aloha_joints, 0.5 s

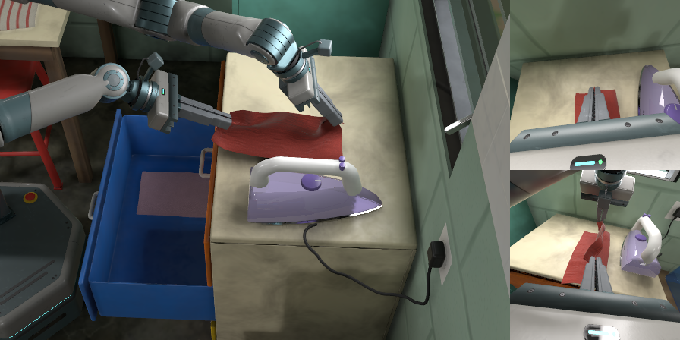R joints 91 -17 -96 65 -134 37 56, 696 423 1101, 54 69 -48, 79 -62 0, 3. L joints 77 35 -39 49 25 -89 44, 848 606 1100, 37 43 -83, 75 -66 0, 3. Torso joints 742. Camera 1484 -237 2200, -46 44 -78, 68 73 1
[1.352, 0.613, -0.673, 0.853, 0.434, -1.561, 0.769, 0.02, 1.580, -0.292, -1.669, 1.142, -2.343, 0.648, 0.975, 0.02, 0.742]

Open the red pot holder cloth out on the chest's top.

[1.540, 0.512, -0.724, 0.691, 0.333, -1.538, 0.748, 0.04, 1.742, -0.265, -1.621, 1.077, -2.039, 0.648, 0.765, 0.05, 0.740]
